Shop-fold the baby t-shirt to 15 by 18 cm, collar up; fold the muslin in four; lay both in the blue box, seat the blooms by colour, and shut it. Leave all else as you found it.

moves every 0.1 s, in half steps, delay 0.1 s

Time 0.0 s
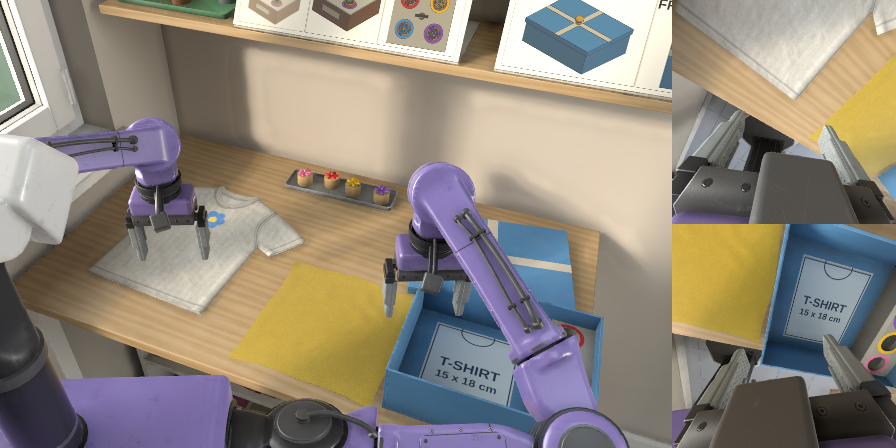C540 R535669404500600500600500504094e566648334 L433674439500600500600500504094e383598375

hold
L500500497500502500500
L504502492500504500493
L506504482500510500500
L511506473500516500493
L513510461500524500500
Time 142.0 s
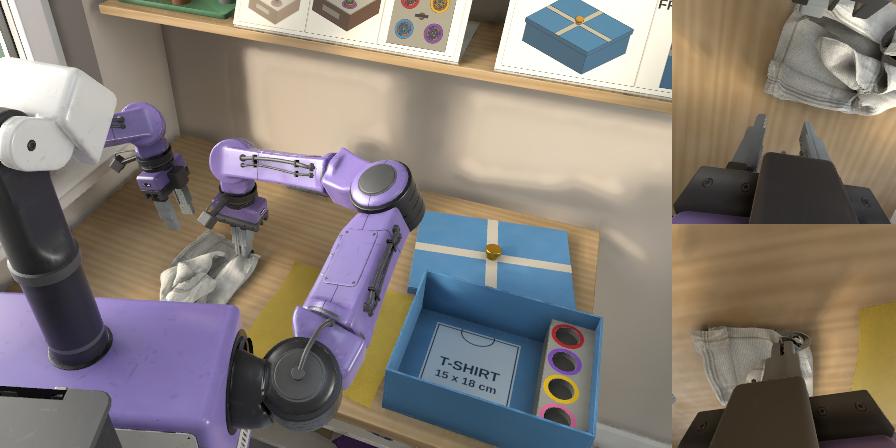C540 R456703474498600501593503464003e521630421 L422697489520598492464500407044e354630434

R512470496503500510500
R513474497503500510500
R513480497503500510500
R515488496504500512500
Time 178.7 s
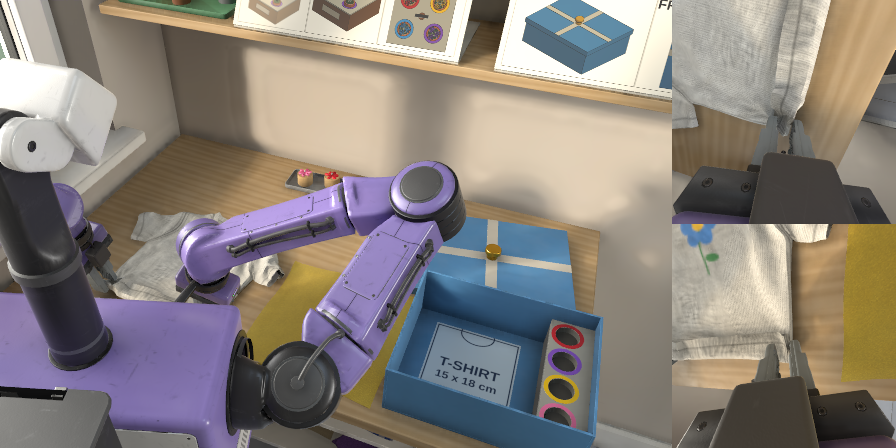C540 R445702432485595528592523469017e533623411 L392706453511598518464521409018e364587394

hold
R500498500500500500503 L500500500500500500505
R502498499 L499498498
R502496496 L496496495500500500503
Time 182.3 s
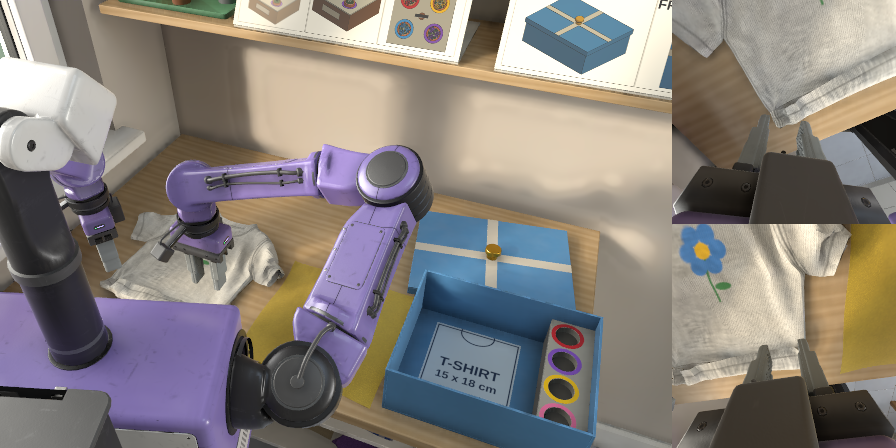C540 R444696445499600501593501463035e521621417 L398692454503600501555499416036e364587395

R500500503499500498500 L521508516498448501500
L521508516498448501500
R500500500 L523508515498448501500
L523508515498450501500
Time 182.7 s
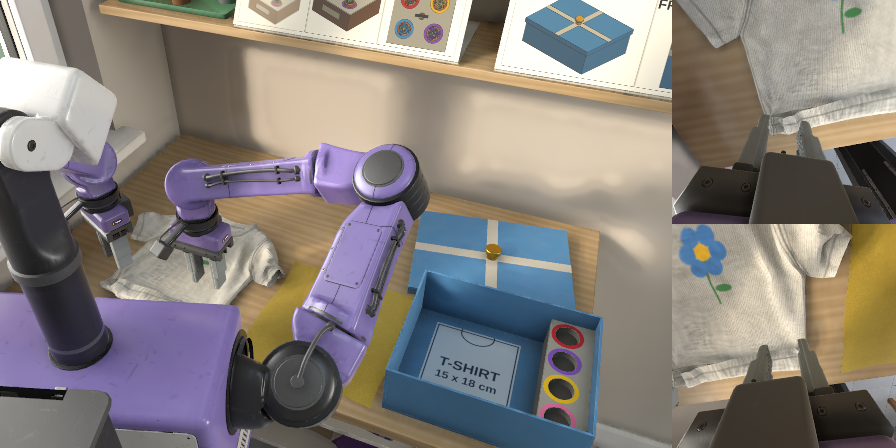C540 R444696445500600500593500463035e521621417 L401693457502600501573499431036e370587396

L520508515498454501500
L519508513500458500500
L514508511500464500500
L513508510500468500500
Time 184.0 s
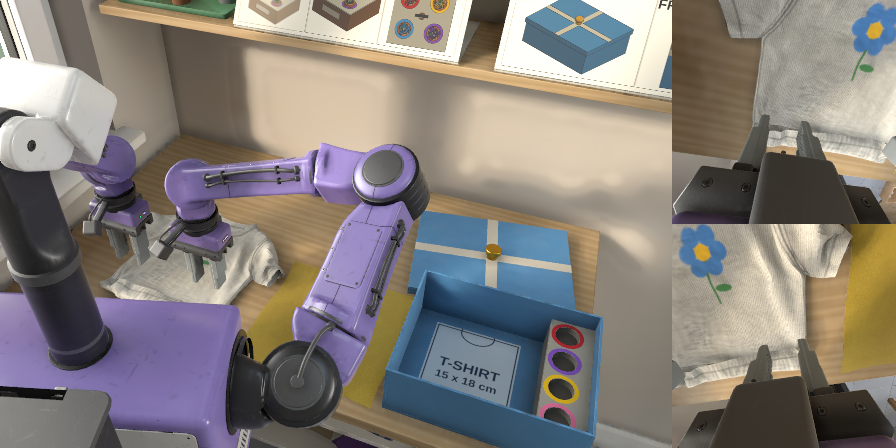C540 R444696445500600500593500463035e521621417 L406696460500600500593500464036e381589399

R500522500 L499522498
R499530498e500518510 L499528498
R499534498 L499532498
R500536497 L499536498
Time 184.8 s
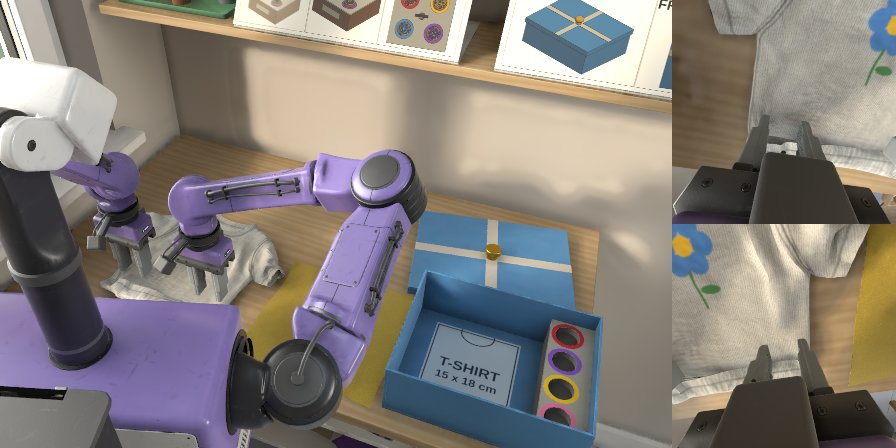C540 R444705445500600500593500463035e520625420 L405705460500600500593500463036e383592403

R497520497 L497520497
R498512494 L496512495
R498508491 L497508493
R496504488 L496504488
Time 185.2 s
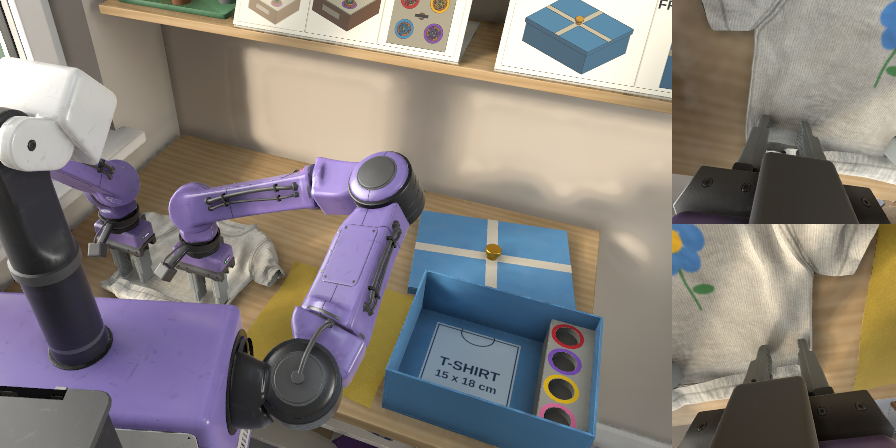C540 R444707444500600500593500464035e520625420 L405707459500600500593500463036e383593404

R495502484e498504501 L495502484
R492502481 L492500481
R492500478 L492500478500500500497
R492500478 L492500478
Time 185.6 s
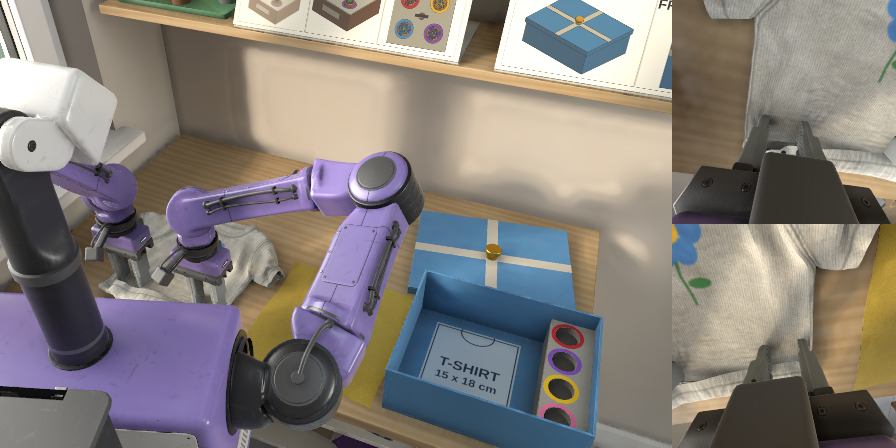C540 R443708442500600500593500464035e519626421 L404708457500600500593500463036e382592403

R491500476 L491500476
R491500476 L490500475
R491500474 L490500475
R490500472 L490500472
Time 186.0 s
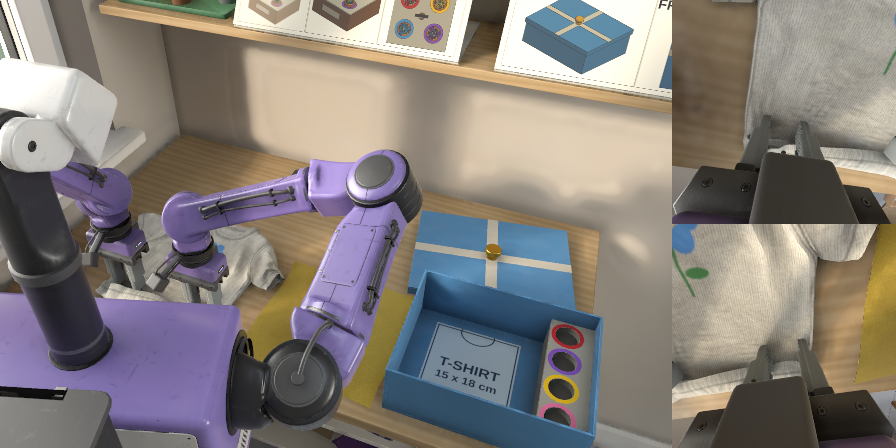C540 R442708439500600500593500463035e519625420 L403708454500600500593500464033e382591401

R489500470 L489500470
R488500469e491496502 L488500469500500500503
R488500469 L488500469
R488500469 L488500469500500500497
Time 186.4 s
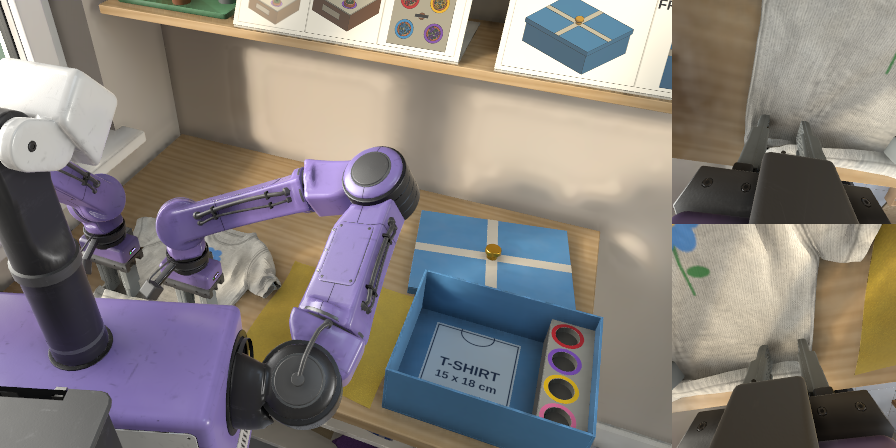C540 R440708434500600500593500463035e517623420 L401708449500600500593500463036e381589398

R488500469 L488500469
R488500469 L489500468
R486500467 L488500466
R486500467 L488500469
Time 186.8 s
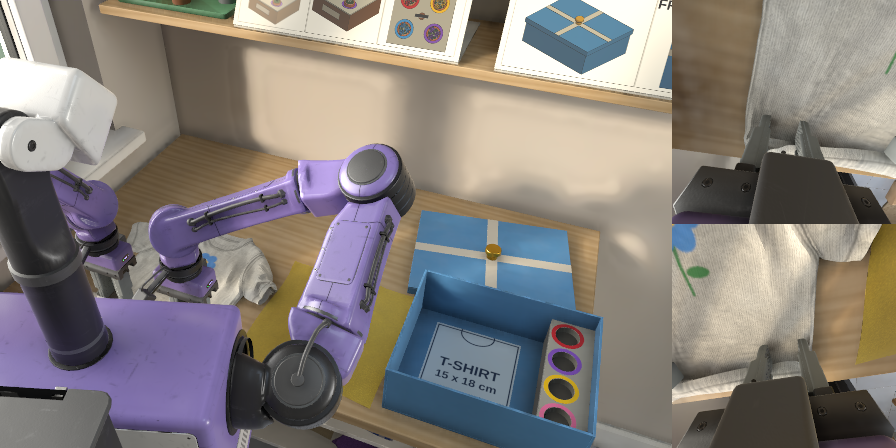C540 R438708429500600500593500463035e515622420 L399708444500600500593500464033e379588395

R488500469e488496502 L488500469
R490500472 L489500470500500500503
R490500472 L490500472
R491500474 L490500475500500500497
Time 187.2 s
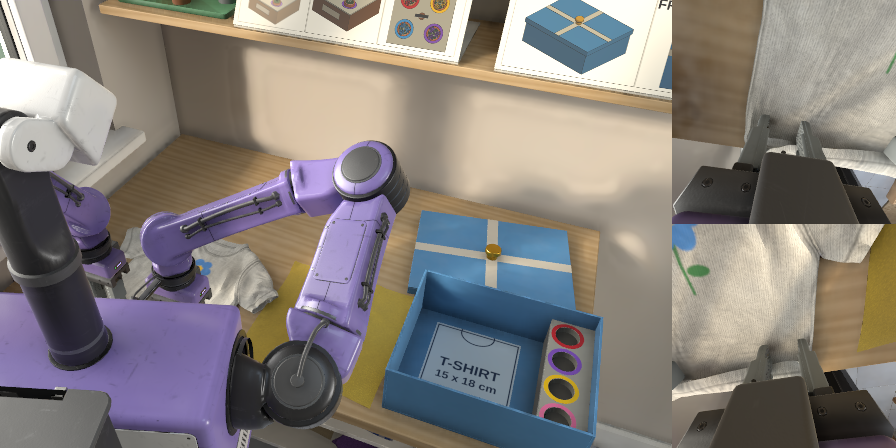C540 R436708425500600500593500463035e514621421 L397708440500600500593500464036e378586392

R491500476 L491500476
R492500481 L492500481
R493500482 L493500482
R496496485 L496496485
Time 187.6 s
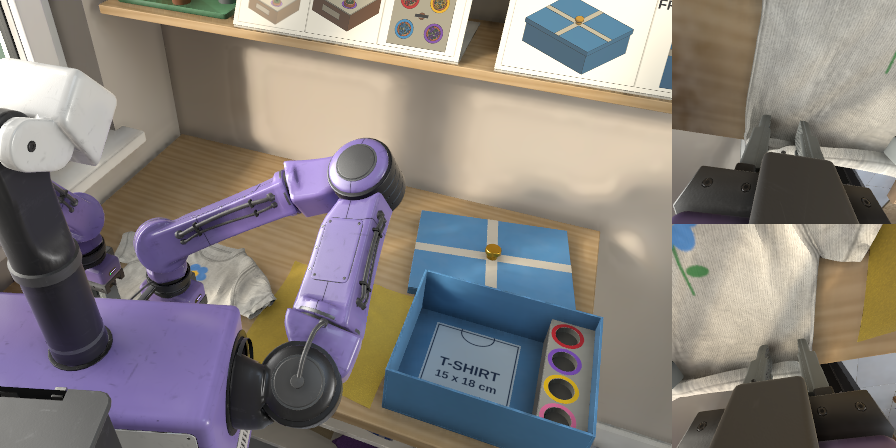C540 R435708421500600500593500463035e512620421 L396708437500600500593500464033e377586390

R494492487 L496492488
R496486488 L496486488500500500503e482492484
R496482488 L496480488e467492485
R497476490 L496476488e440494492
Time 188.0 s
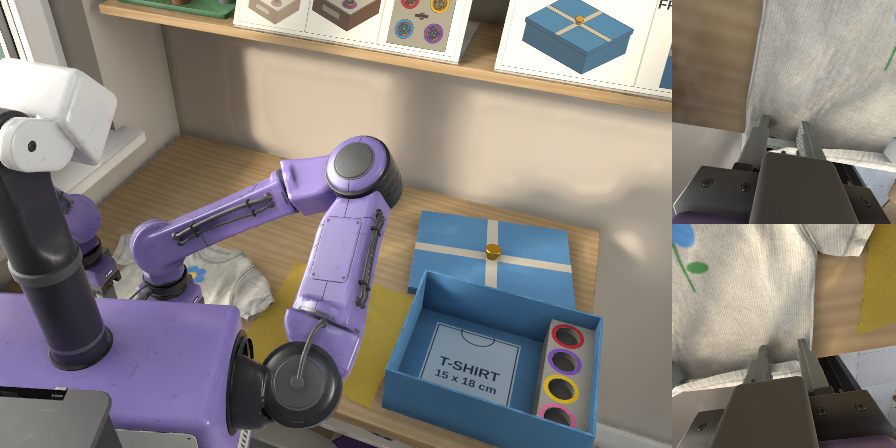C540 R434707420500600500593500463035e511619420 L395707435500600500593500464036e377585388

R497472493 L495472491500500500497e416498498
R498470494 L498470494e407502503
R497468497 L497470497e413506504
R501466502 L502472499e429508501
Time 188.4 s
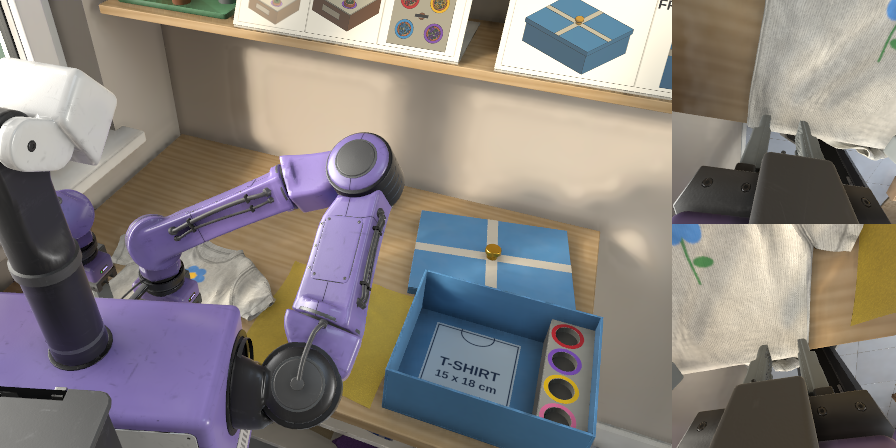C540 R434702418500600500593500463035e512616419 L395702433500600500593500463033e363584387

R508464507 L504472502e446508500
R514464514 L511474504e464506501
R520462522 L515474506500500500503e479504499
R524466530 L519478508e490502500
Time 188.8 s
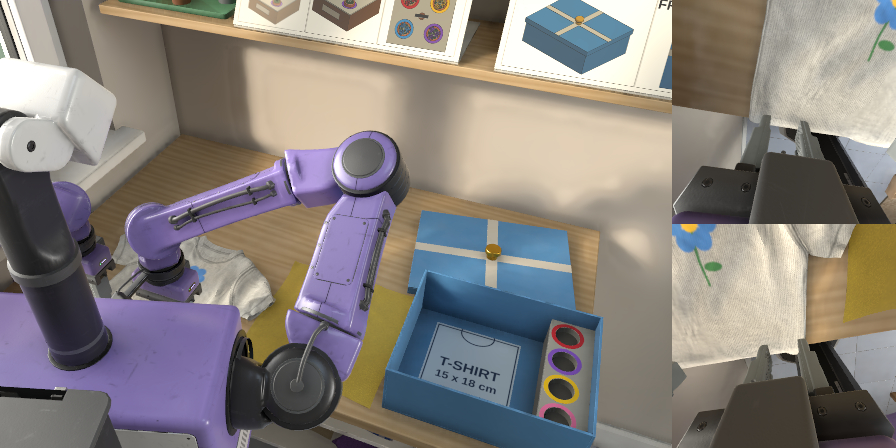C540 R435697420500600500593500463035e515615416 L396698434500600500593500464036e356585387

R526470535 L521480506
R530478540e532510492 L521484504
R531486547e532514495 L521488501
R534490555e532518498 L521490501
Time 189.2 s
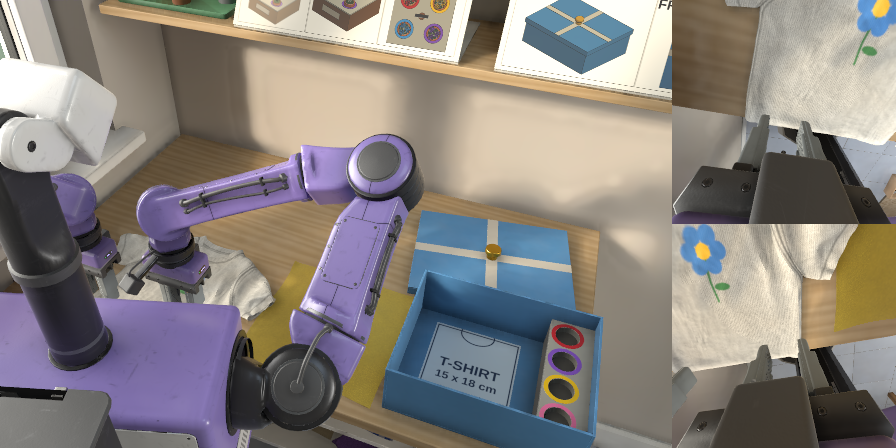C540 R439693426500600500593500463035e520616415 L399695435500600500593500463036e356585387

R536494566e529520497 L523492500e502502509
R539494577e527520499 L524492501e497504513
R541494585500500500503e526522500 L526492500e494506515
R543496591e523524502 L527492499e495506517
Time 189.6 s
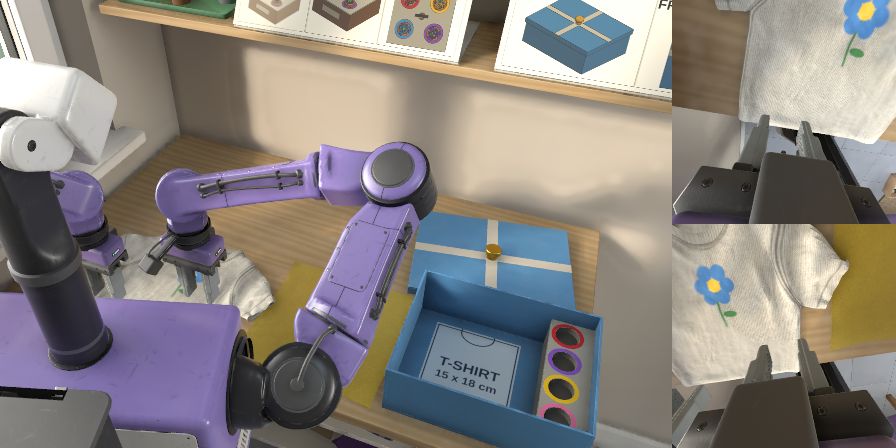C540 R445692436500600500593500464038e524619414 L402694435500600500593500463036e357586389

R545496597e518524503 L528492500e497506515
R548496600e513524507 L529494497e498506517
R548496603e509524508 L527494499e498508517
R546496604e503524510 L527494499e498506517
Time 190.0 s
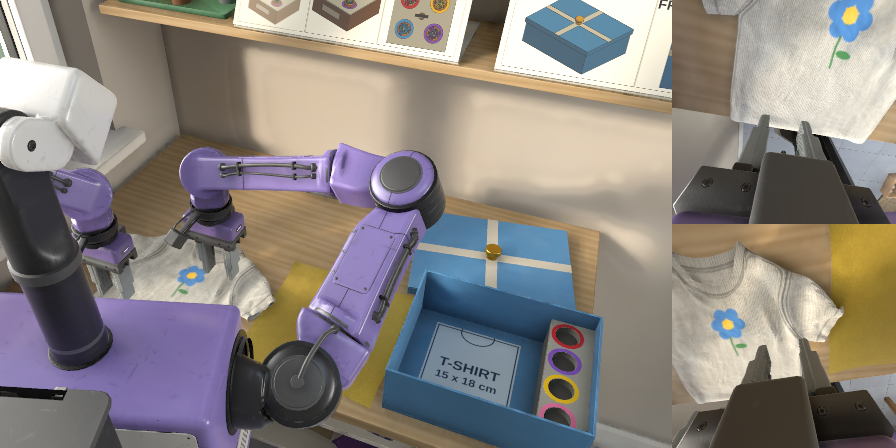C540 R451691449500600499593500464038e526621415 L406693434500600500593500464036e356586391

R546496604502500499500e499524514 L527494499e499508518
R543498601e494522515 L527494499e499508518
R541498595e490522516 L524496498e499508518
R538498588e487520516 L522496498e498508517
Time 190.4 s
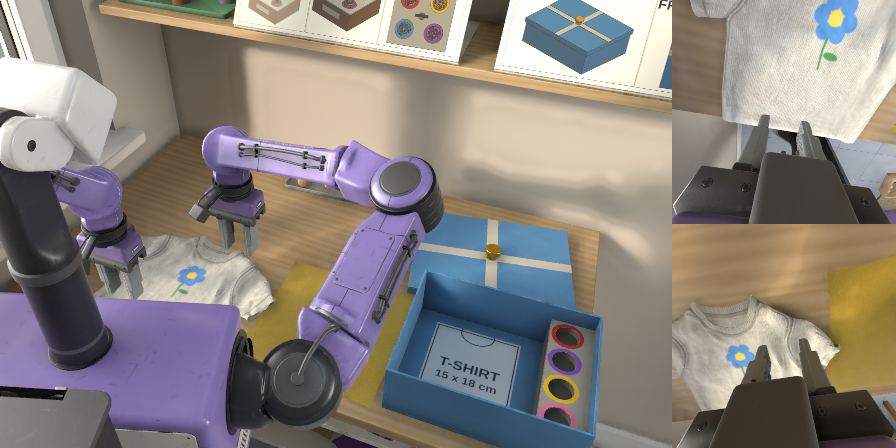C540 R458691466500600499593500464038e526626417 L411692434500600500593500463036e356587394

R534498580 L519498498e498508517
R530498571 L517496499e495508517
R525498559 L514498499e495508517
R519500546 L512498498e496506514
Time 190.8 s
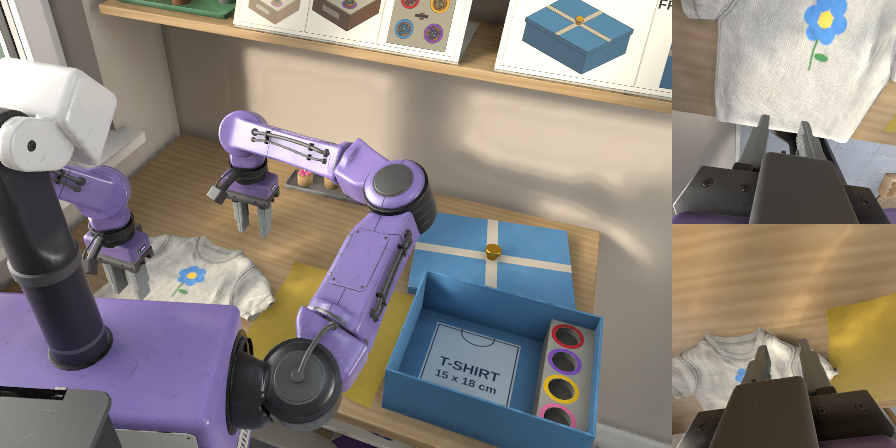C540 R463691477500600500593500464038e524628420 L413692434500600500593500464036e356588396

R514498533 Le499504508
hold
hold
hold
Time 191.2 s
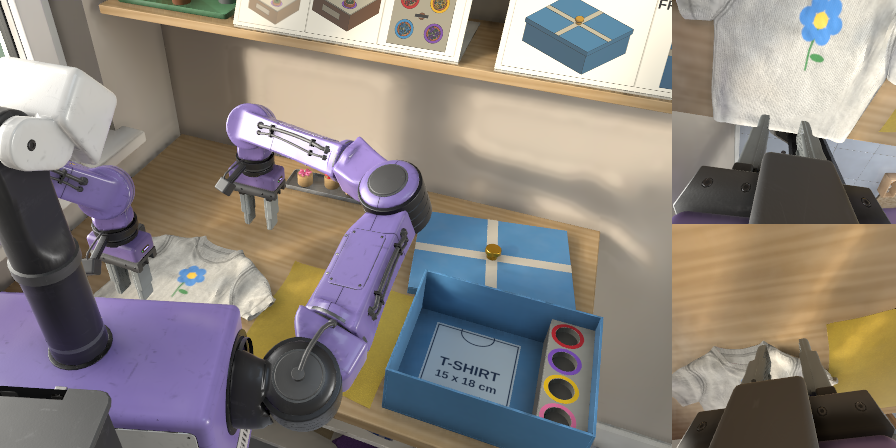C540 R465691481500600500593500464038e523629421 L414692434500600500593500463036e356589397

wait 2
R499502498 L501500507
R498502494 L501500514503500500500
R496504488 L501502527504500499500
R495504481500502500500 L502504540506502498500
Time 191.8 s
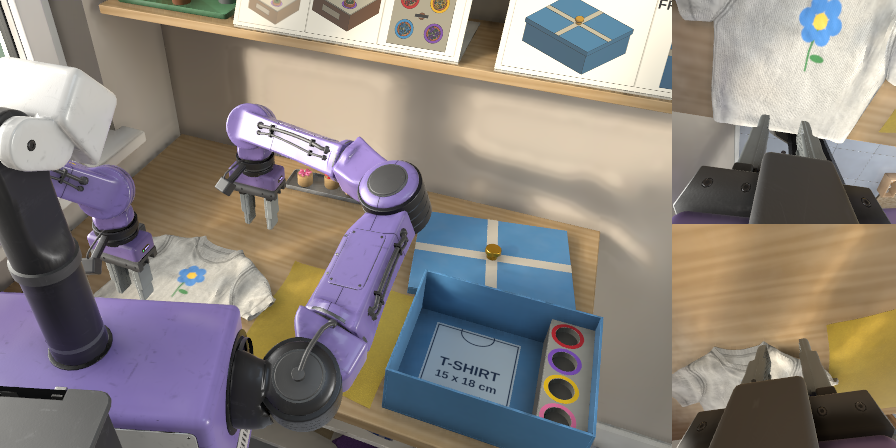C540 R465691481500600500593500464038e523629420 L414692435500600500593500463036e356589398

R493506475 L501506556509502495500
R490508469500504500500 L501508568512504496500
R488510463500504500500 L501508581513504494500e502518532
R487510462500504500500 L502510588515504496500e503520536
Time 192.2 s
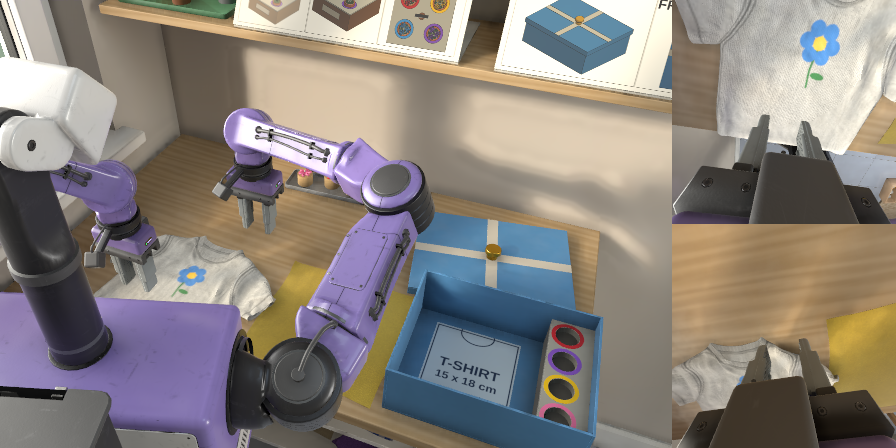C540 R464692477500600500593500462038e524628419 L415693443502600505593500462036e357590401

R486512457500504500500 L503510596515504493500
R486514457500504500500 L504512600515504493500
R486516454498504501500 L504512600515504493500
R488516456498504501500e512500493 L503512598516504495500
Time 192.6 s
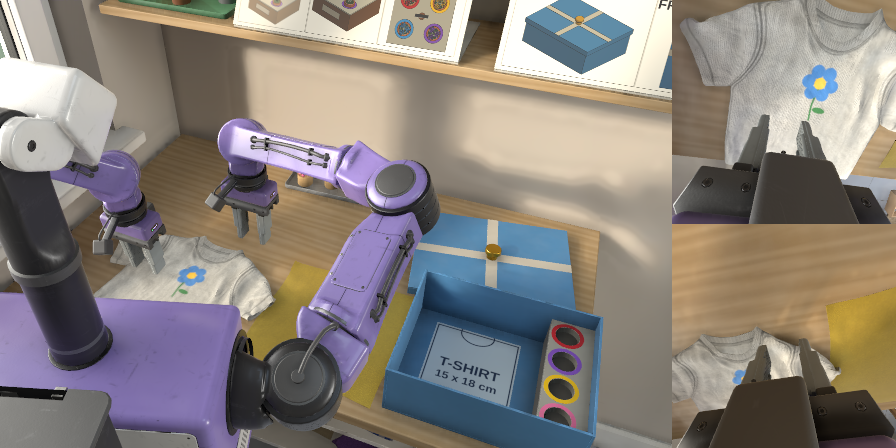C540 R461694471500600501592500461038e526627418 L415694457506599511592499460036e357594407

R488516456498504501500e511502494 L502514594516504495500
R487516459500504500500e509502495 L502514588516504495500
R488518463500504500500e506502498 L503514580513504494500
R490518469e504502499 L503514570512502496500
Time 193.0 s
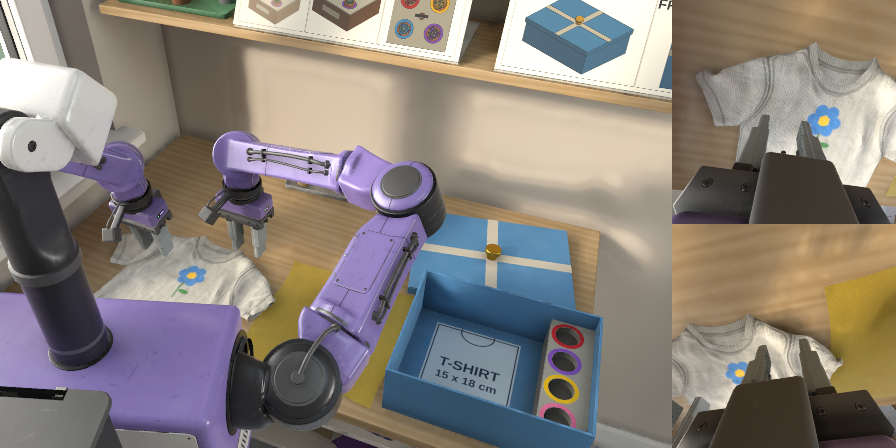C540 R460696465500600500591500459038e527627417 L416697471509598519591500458036e359598413

R493518475 L503514554509502495500
R495518481 L503516542
R496520488 L503518526
R495522491 L503520516
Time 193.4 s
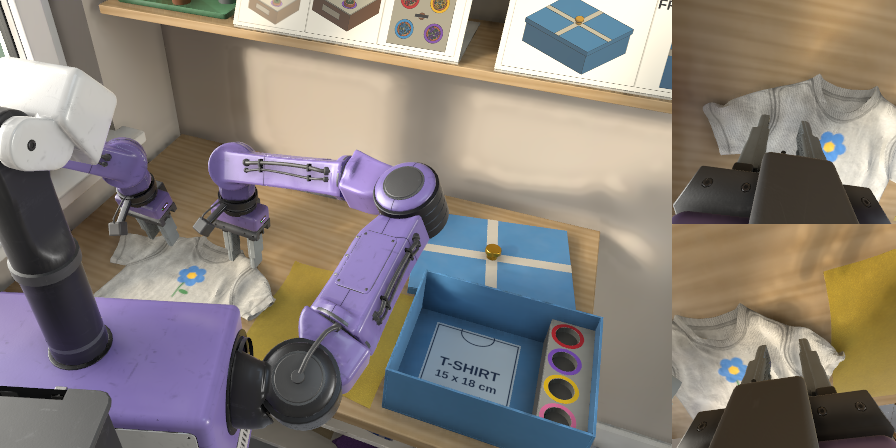C540 R459699461500600500591500458038e528628417 L416699479511597523591500457036e360601417

R498526494 L502522509
R499528496 L502526506
R500532497 L503528503
R499534496 L503530503
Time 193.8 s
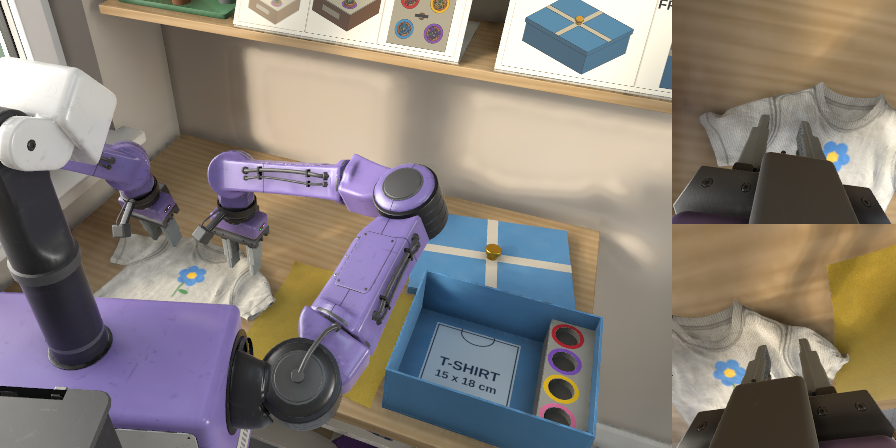C540 R458702460500600500591500458038e528629417 L416702481511597523590500457036e361603418

R499532498e501520507 L500528503
R499528498 L500526503
R499522498500502500500 L501522502
R500516500500502500497 L501516502
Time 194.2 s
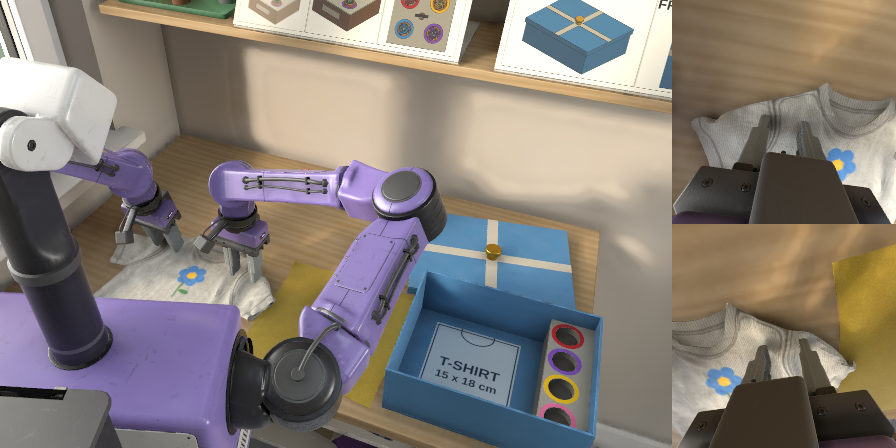C540 R458707460500600500591500458038e528631418 L416706481511597523590500457036e363604420

R500510500
L500504500
hold
hold
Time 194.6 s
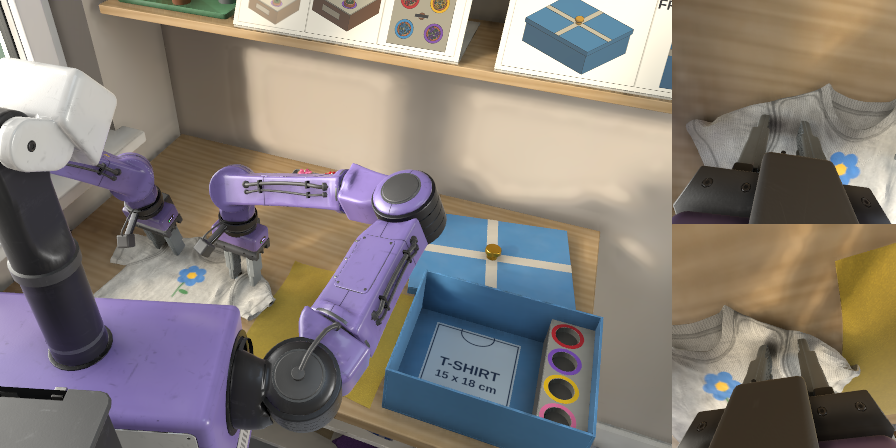C540 R458709460500600500590500457035e528632419 L417708481511597523590500457036e363605420

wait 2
L501502502
R501502504 L501502504
R502502509 L501502507
R503504513 L502502512
R504504517 L501502517
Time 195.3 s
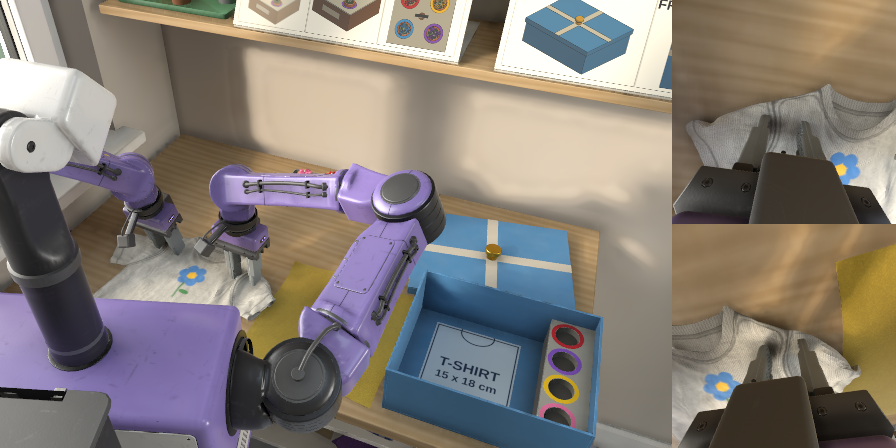C540 R458709460500600500590500457035e528632419 L417708482511597523590500457036e363605421

R505502522 L502502522
R507502528 L503502526
R507502531 L504502530
R508504535 L504502533
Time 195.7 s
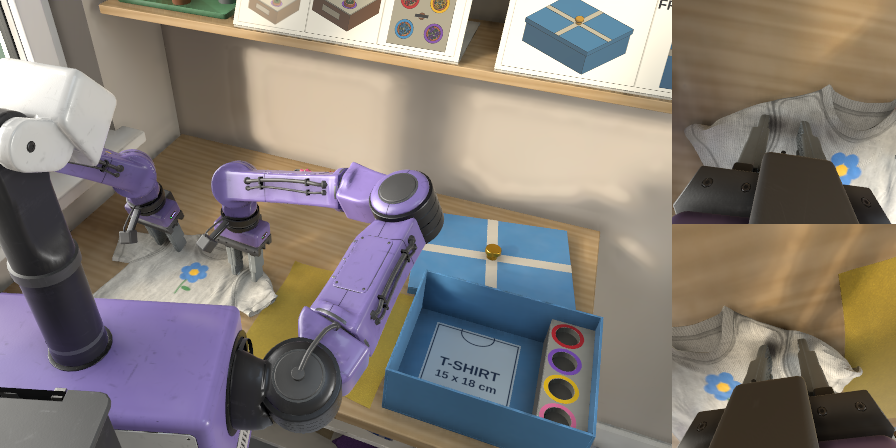C540 R459709464500600500590500457035e527632419 L417708485511597523590500457036e363607422

R507504538 L505502535e499522518
R508502542 L505502537
R510502544e489516512 L504502540
R508502545 L504502543
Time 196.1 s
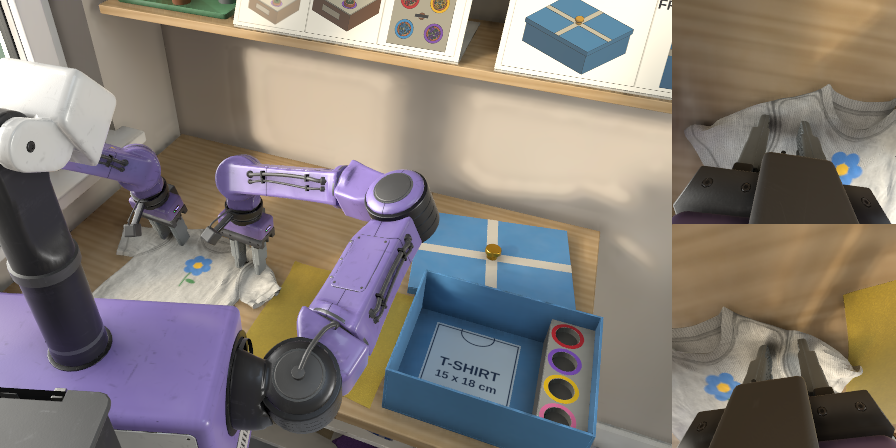C540 R460709469500600500590500457035e525633421 L418708490511597523590500457036e364610425

R509504546 L504502543
R509504546 L506502542
R511502548 L505502545
R511502548 L505502545
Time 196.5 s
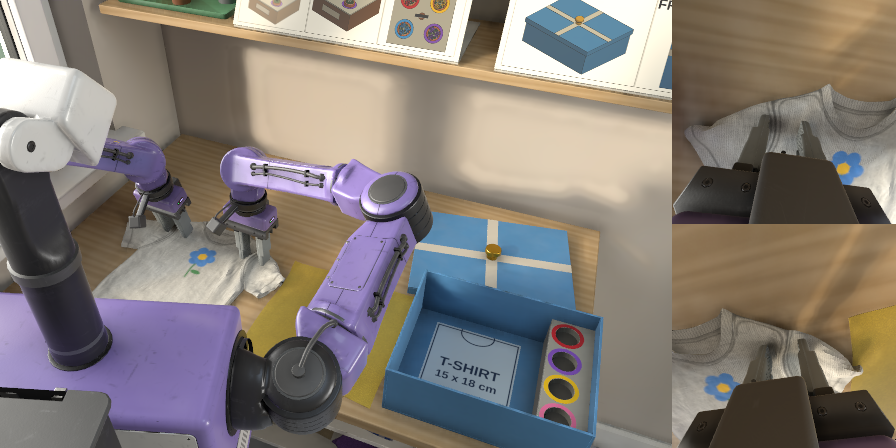C540 R461709475500600500590500457035e524635422 L418708495511597523590500457036e364613427

R511502548 L505502545
R509502546e482516512 L506502542
R511502545 L506502542
R510502544 L504502540
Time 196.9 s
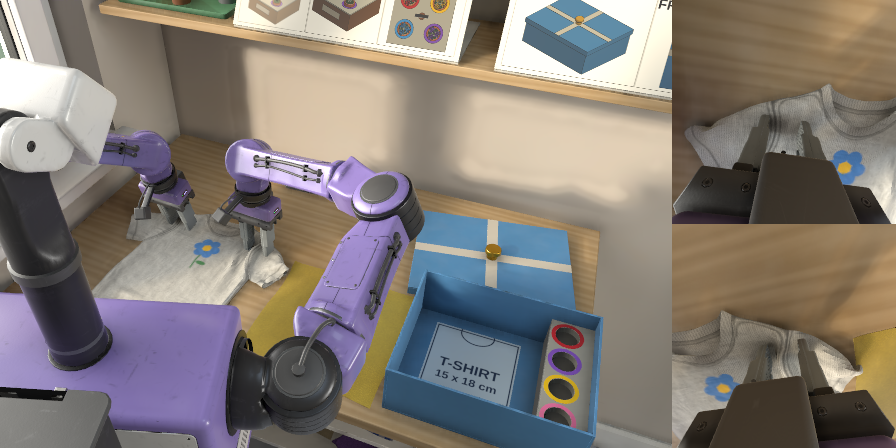C540 R462709482500600500590500457035e521636424 L419708502511597523590500457036e366617430

R508502542 L504502540
R509504539 L505502537
R509502536 L504502533
R506502533 L504502530
